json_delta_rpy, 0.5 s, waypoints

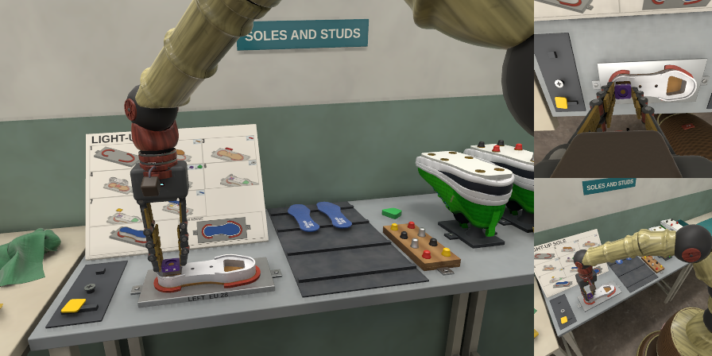R 625 242 870, 1 1 -100, -31 -95 -1, 34. Base. Camera 4 331 1202, 86 -42 -30, -45 -89 -4

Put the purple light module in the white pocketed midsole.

{"arm": {"position": {"x": 2.1, "y": -2.4, "z": 0.0}, "rotation": {"roll": -0.1, "pitch": 0.0, "yaw": 0.0}, "grip": 0.23}}
